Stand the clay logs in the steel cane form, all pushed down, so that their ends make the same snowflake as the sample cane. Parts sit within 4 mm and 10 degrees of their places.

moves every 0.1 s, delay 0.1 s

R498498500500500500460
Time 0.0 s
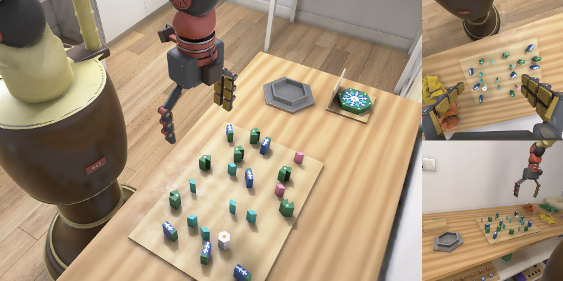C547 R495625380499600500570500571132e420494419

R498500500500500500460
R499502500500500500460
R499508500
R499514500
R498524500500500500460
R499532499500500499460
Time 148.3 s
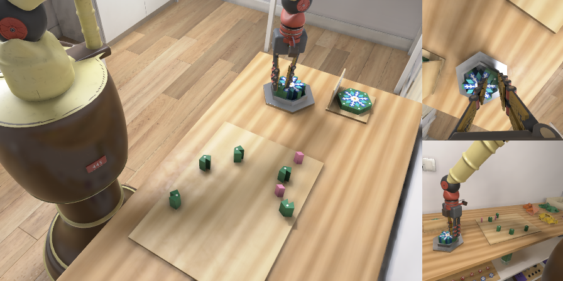C547 R557676479499600500400499499029e479538457

hold
hold
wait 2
R498493498
R496487495
R492481487
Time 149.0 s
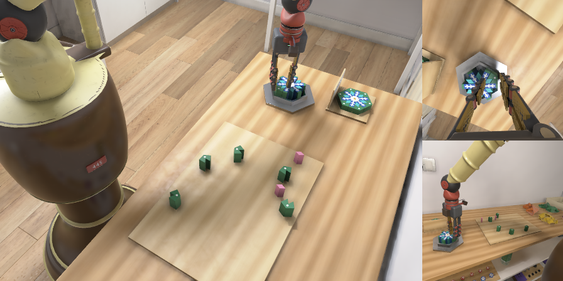C547 R557675478500600500400500499037e478538457

R486479477
R479483463
R474489452
R470495445
R470496443
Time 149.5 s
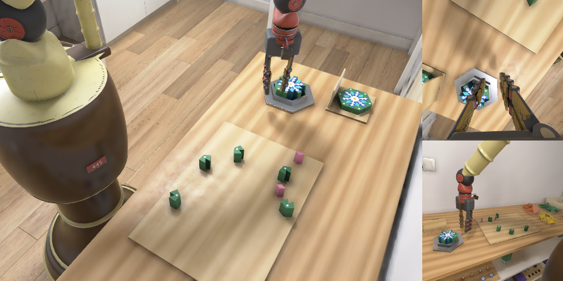C547 R548668462500600501400500499037e472528449

R468498442
R468499442
R468499442
R468499442
R469502444
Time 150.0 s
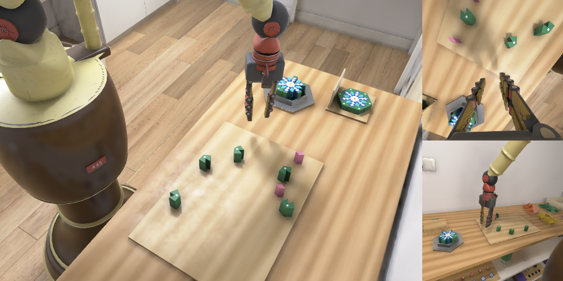C547 R533667433500600502400500499037e463520434

R471506448
R476510458498500501500
R483511468
R490510482
R495507491
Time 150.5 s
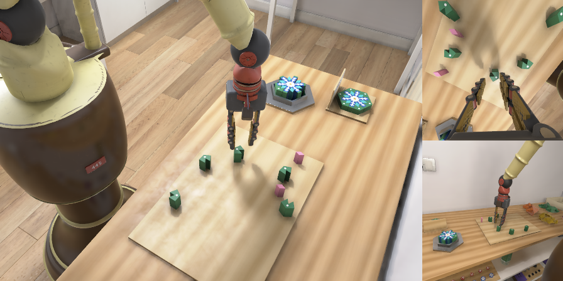C547 R521672411500600501400500499037e458518422

R498503498
hold
Re506499498
hold
hold
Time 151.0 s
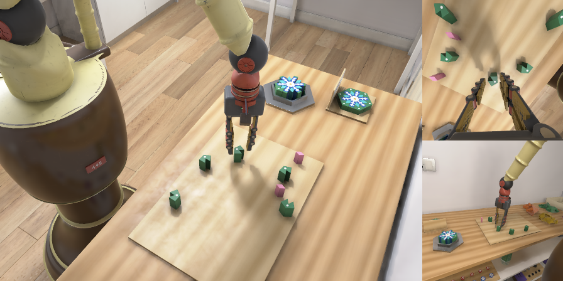C547 R520674410499600500400499499037e459519421

hold
R499500500
R498502499
R498506499
R499509500
R499509500
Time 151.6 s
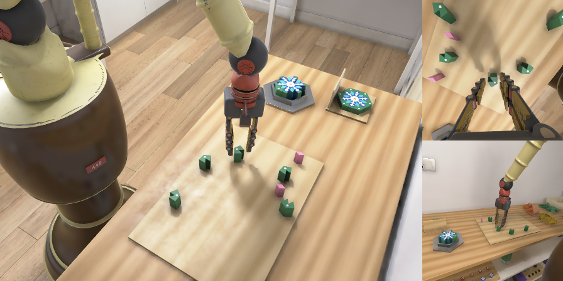C547 R520675410499600500400499499037e460520421

R499506500
R499502500
hold
hold
hold
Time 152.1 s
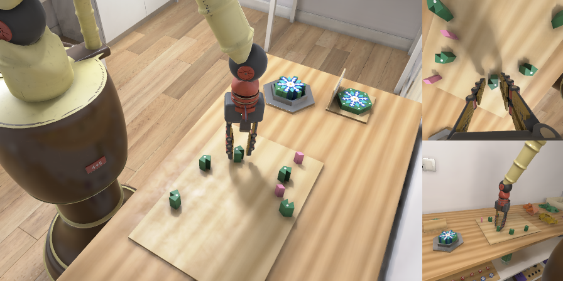C547 R521679410499600500400499499037e462522421

R498498500500500500463
hold
hold
hold
hold
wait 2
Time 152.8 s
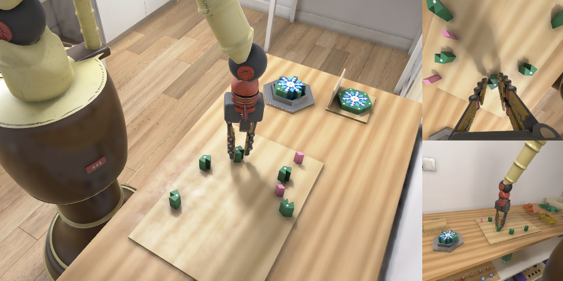C547 R520678410499600500400499499027e462522421

hold
hold
hold
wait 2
R499492501
R500484503
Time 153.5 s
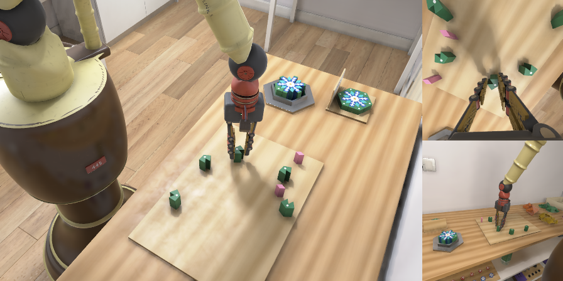C547 R520678410499600500400499499027e462522421

R504473511
R509466522
R516466538
R522472551
R526483561
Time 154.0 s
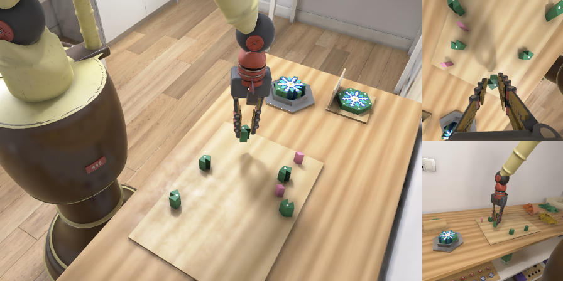C547 R525665421499600499400499499027e458516426

R528491564
R529497565
R529498565
R528498566
R528498566
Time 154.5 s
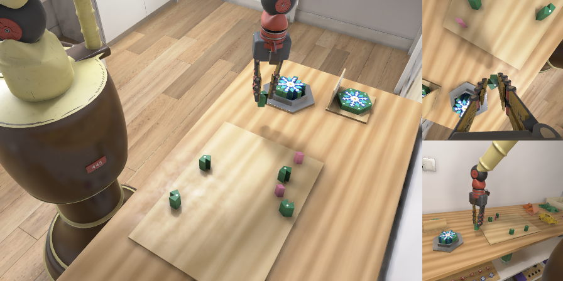C547 R540662453498600499400498499027e464519442

R527499565
R526501561
R522504551
R517506539
R509507523
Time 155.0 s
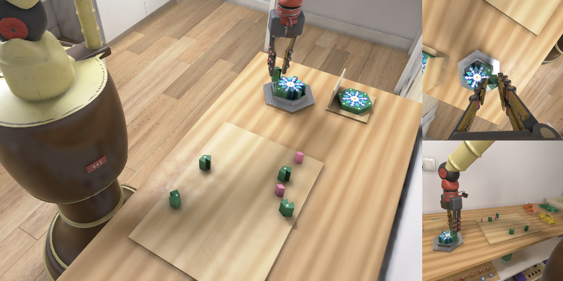C547 R554664483498600498400498499027e472530457

R504505510
R500502502
hold
hold
hold
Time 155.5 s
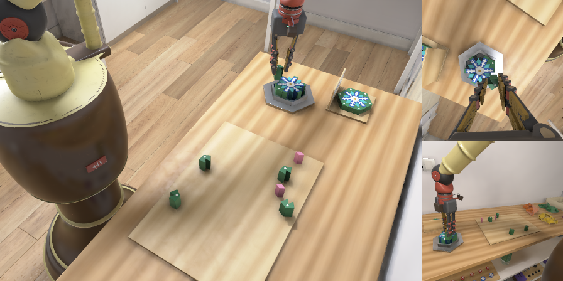C547 R556666487499600500400499499027e475533461

R499501500
R499503500
R499505500500501500500
R499505500
R500505499
R501505499
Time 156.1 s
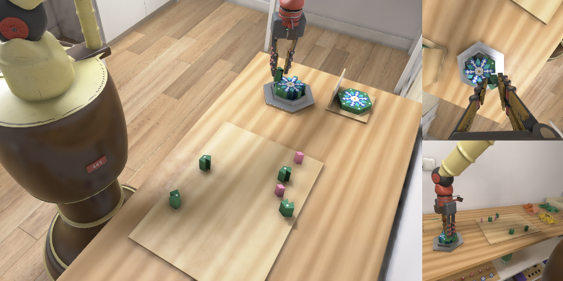C547 R556668487499600499400499500027e476535461

R501506498
R501506498
R501505499
R500503499
R499503500
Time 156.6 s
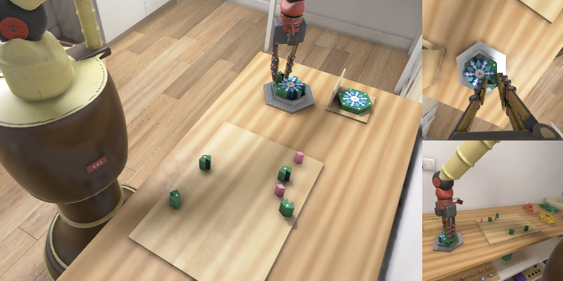C547 R557672486499600499400499500027e478538461

R498504500
R498505500
R498505500
hold
hold
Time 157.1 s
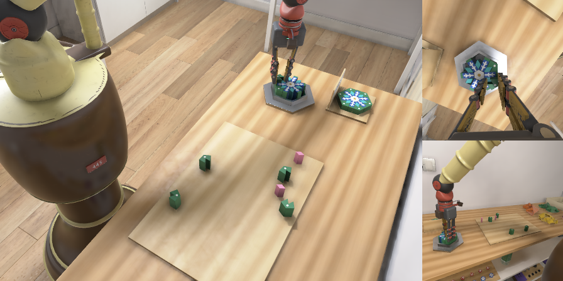C547 R557675486499600499400499500027e479540461

hold
hold
R499499500500500500510
hold
hold
hold
